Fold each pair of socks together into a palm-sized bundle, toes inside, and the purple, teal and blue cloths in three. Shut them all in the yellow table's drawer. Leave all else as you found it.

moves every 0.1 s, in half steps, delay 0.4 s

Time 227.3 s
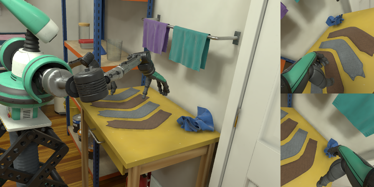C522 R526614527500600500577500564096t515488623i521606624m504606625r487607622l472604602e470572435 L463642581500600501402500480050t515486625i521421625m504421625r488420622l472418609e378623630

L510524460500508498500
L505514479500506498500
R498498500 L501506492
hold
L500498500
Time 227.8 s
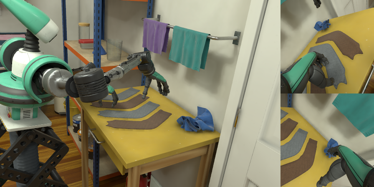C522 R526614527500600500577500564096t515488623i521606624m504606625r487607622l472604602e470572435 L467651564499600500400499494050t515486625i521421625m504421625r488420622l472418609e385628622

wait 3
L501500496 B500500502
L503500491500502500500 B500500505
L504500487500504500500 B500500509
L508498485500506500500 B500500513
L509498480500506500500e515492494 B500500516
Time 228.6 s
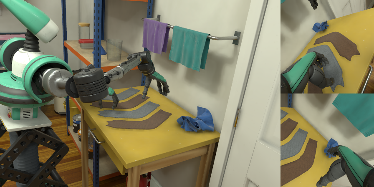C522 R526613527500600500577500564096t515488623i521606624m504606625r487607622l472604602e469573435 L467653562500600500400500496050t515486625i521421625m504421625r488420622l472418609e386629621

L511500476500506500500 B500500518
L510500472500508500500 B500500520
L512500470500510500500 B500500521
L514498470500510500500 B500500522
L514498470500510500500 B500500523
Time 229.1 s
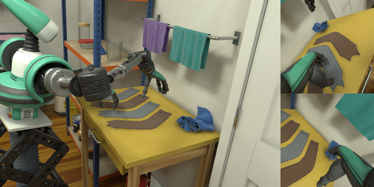C522 R526613532500600500575500566096t515488623i521606624m504606625r487607622l472604602e473573439 L467653562500600500400500496050t515486625i521421625m504421625r488420622l472418609e385628620

L512500470500508500500 B500500523
L510500472500508500500 B500500522
L510500472500508498500 B500500520
L511500476500508498500 B500500518
L509498478500506500500 B500500516
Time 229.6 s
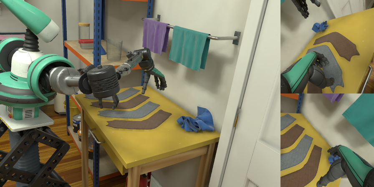C522 R524614544500600500569500572096t515488623i521606624m504606625r487607622l472604602e479572447 L468653562500600500400500496050t515486625i521421625m504421625r488420622l472418609e383628617

L507498483500506500500 B500500513
L504500489 B500500510
L503500493 B500500506
L499498496
L500498498
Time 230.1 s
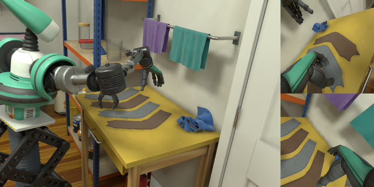C522 R522613555500600500564500577096t515488623i521606624m504606625r487607622l472604602e483572454 L467653562500600500400500496050t515486625i521421625m504421625r488420622l472418609e380628614

hold
hold
hold
R502500500
R511502494502502500500
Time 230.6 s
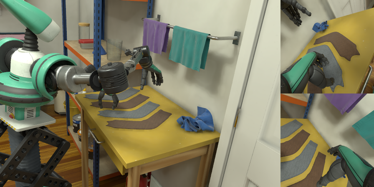C522 R522613558500600500563500578096t515488623i521606624m504606625r487607622l472604602e485572456 L467653562500600500400500495050t515486625i521421625m504421625r488420622l472418609e379627613

R526506486504506501500
R543514479507510503500e502540488
R557524477509514505500e505552491
R561536479511514504500e506568497
R561552487511512506500e510584502
R553566502509510507500e513590520 Le502504500
R542584524505506509500e518598542
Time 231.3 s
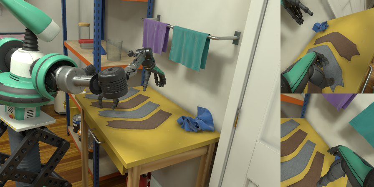C522 R525614556500600502565499576096t515488623i521606624m504606625r487607622l472604602e485578455 L467653562500600500400500496050t515486625i521421625m504421625r488420622l472418609e379627613

R526578555503498508500e521588561
R508582580499492506500e522578578
R493570600496486501500e522562590
R479556614495482497500e519550598
R467540618493480493500e515534599
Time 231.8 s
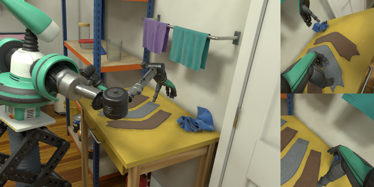C522 R540628553494599511573497568096t515488623i521606624m504606625r487607622l472604602e488599458 L467653562500600500400500495050t515486625i521421625m504421625r488420622l472418609e379628613

R463526615492480489500e510518596
R463510603492480487500e507506586
R466502584494482487500e503498572
R473498563494486489500e502496554
R484494541497492492500e499496535
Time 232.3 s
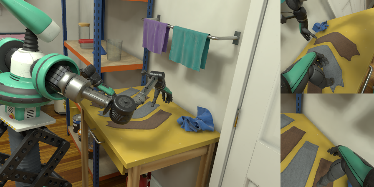C522 R539647580490599507564501577096t515488623i521606624m504606625r487607622l472604602e493615482 L467653562500600500400500495050t515486625i521421625m504421625r488420622l472418609e379628613

R493498517e500500514
hold
R500500498
hold
hold
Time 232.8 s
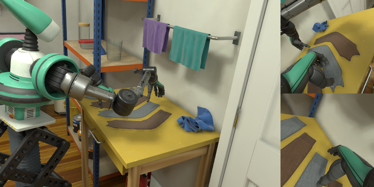C522 R532648600499600499552501585096t515488623i521606624m504606625r487607622l472604602e494615500 L467653562500600500400500495050t515486625i521421625m504421625r488420622l472418609e379628613

R498500500t500506501i500494501m500494500r500494500l500496502
R498504500t500511501i500489501m500488500r500488500l500491504
R500506498t500511501i500488501m500488500r500488500 L500502500
R500510498t500512500i500488500m500488500r500488500
R502510500500498498500t500512500i500489500m500488500r500488500l501495503 L498504500
R500512500t500512500i500489500m500488500r500488500l501490503 L498504500
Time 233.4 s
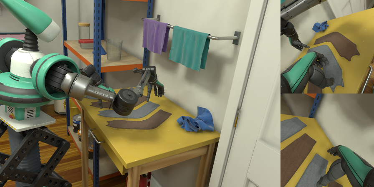C522 R531648600500600500552500585096t515488623i521606624m504606625r487607622l472604602e494615500 L467653562500600500400500495050t515486625i521421625m504421625r488420622l472418609e379628613

R500512500t500503500i500499500m500499500r500494500 L498504502
R500512498t501515499i500494500m500497500r500495500l500491501 L500504502
R502512498t500501500i500497500m500497500l500497500 L500506500
R502512498t500503500r500497500l500497500 L500508500
R500512500t500503500i500497500m500499500 L498508500
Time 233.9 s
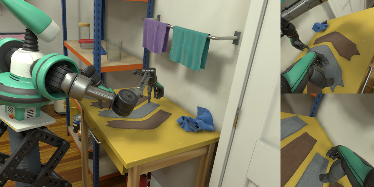C522 R532650600500600500552500586062t515508624i521585626m504585625r488585622l473592608e494616500 L467653562500600500400500496050t515486625i521421625m504421625r488420622l472418609e379628613

R500512500t501520497i500490499m500496499 L498508500
R500512500t499500500i500499500m500499500 L498506500
R500512498t499494500m500498500 L500508500
R500512498 L500508500
R500512500 L500508500
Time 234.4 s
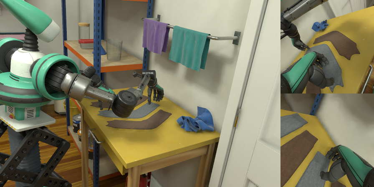C522 R532654600500600500552500586051t515515624i521580626m504581625r488580622l473583609e494617499 L467655562500600500400500495050t515486625i521421625m504421625r488420622l472418609e378629613

R500512500 L500508500
R498512500502500500500 L500510500
R500512498 L500512500
R500512498 L498512500
R500510500 L498510500
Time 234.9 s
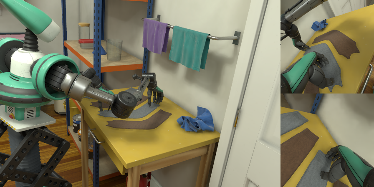C522 R532657600500600500552500586049t515515624i521579626m504579625r488580622l473582609e493618499 L467657562500600500400500496050t515486625i521421625m504421625r488420622l472418609e378630613

R500508500 L500508500
R500510500
R500510500498500500500i500501500
Rt501501501
Rm500501501
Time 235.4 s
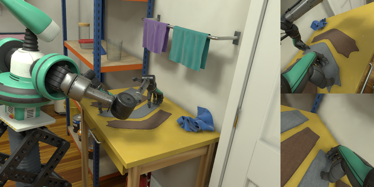C522 R532659600501600501552499586050t515514624i521579626m504579625r488580622l473582609e493619498 L467660562500600500400500495050t515486625i521421625m504421625r488420622l472418609e377631613

hold
L500502500
R500508500m500502500 L502504500
R500506500 L502506502
Ri500502500
R500504500t501501500 L500506502
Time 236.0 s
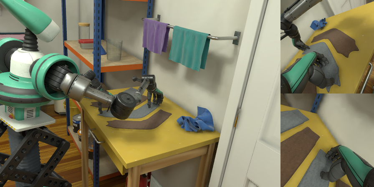C522 R532659600501600501552499586050t515514625i521579625m504579625r488580622l473582609e493619499 L467661562500600500400500495050t515486625i521421625m504421625r488420622l472418609e377631613

Lm500499500
Lt500499499
hold
Rl500499500 Ll500499500
R500504498t501502500i500499500m499500500r500495500l500495500 Lt500494500i500502500m500501500r500506500l500505500
R498504498t501513498i500494499m500497499l500494500 L504504501t501484498i500508499m500504499l500506500
R497504496t502528494i500486498m500492499 L506504501t502470494i500516498m500508499r500506500
R497504496t504542485i499477495m501487497r500497500l500497500 L506504501t504458485i499523495m500513498r500504500l500504500
R497502494t504539483i499477494m500486497r500495500l500496500 L504502501t504466485i499522494m500513497r500506500l500505500
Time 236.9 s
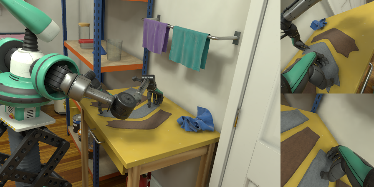C522 R532659600501600500552499586051t515515625i521580625m504580625r488580622l473582609e493619499 L467661562501600500400501496049t515486624i521421625m504421625r488420622l472418609e376631613

R495500495t502521491i500484496m500488498r500492500l500492500 L504502499t502484493i500514496m500510498r500508500l500508500
Rt500501501i500493499m500493500r500491500l500491500 L504500499t500498501i500509499m500505500r500509500l500509500
R497498496t497473510i501509503m500506503r500499500l500499500 L504500499t499505504i500505500m500501502r500507500l500507500
R497500494t497479509i500507503m500505503r500497500l500498500 L506500501t499507504i500504500r500506500l500506500
R497500494t498480507r500499500 L506502501t499508504m500501501r500505500l500505500
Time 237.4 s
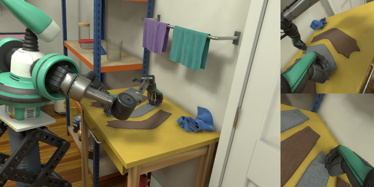C522 R531660599501600500552500586000t518553613i520560622m504566622r488572622l473574609e493619497 L468662562500600500400500495000t517451616i520438623m504435622r488429622l472427610e377631612

R497500494t500495502m500501501r500495500l500495500 L506502499t499506503i500500501m500500501r500503500l500503500
R497502496t501505499i500498499m500499500 L504502499t498512504i500494502m500497501r500499500l500499500
R497502496t502518494i500491497m500496498 L504502501t499509503i500495502m500497501r500499500l500499500
R497502496t503530487i500484495m500492497 L506502501t500499500i500499500m500500501r500501500l500501500
R497502494t505534481i499481493m500490496 L506504501t502483494i500509497m500505499
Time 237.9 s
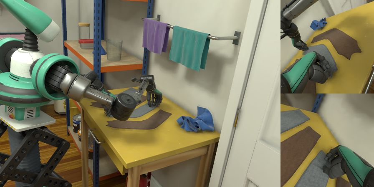C522 R530659598501600500552499586020t515532623i521566625m504567625r488566622l473568609e493619496 L470661562500600500400500495002t516458620i521442623m504439624r488440622l472438610e378631612

R497500496t504525485i499485494m500491497r500499500l500499500 L506504501t504469485i499517494m500510497
R497500496i499483493r500498500l500498500 L506502501t505467481i499519492m500511496r500502500l500501500
R497500494t504522487i500482493m501493498r500497500l500497500 Lt505470481i499519492l500502500
R497500494t504522486i500481492m501493498r500497500l500497500 L504502501t505470481m501507497r500502500
R497500494t504522486i499480492m501492498 L506502501t506469481i501521491m501507497r500502500l500503500
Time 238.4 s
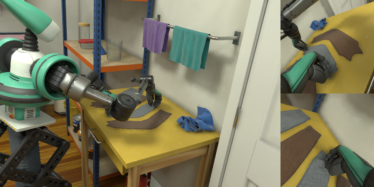C522 R530660596501600500552499586000t516551617i521560623m504560622r488563622l473565609e493619494 L471661562500600500400500496000t516456621i521442623m504440624r488441622l472439610e379631611

Rt504520487i498480492m500491497r500497500l500497500 Lr500502500
Rt504520487 Li502522491m500508497r500502500l500502500
Rt504521486m500490496r500497500l500497500 Lr500502500
Rt504522486 Lt507469481
Rm501490496r500498500l500498500 Lt506469480i500524490m501508496l501501500
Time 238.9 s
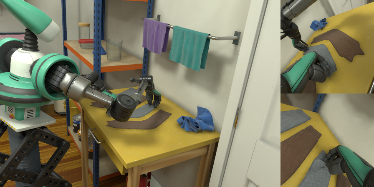C522 R529660595501600500552499586000t516555616i523558624m504559623r488559622l473561609e493619493 L472661562500600500400500496000t514454620i517441624m505444623r488443622l472442610e380630611

Rm501489496 Lt505469480m501509496r500501500l501502500
Rt505522485r500498500l500498500 Lt505469480
Ri493485493 Lr500502500
Rm502488495 Lt505469480m500510496l500501500
Ri495483493 L500502500
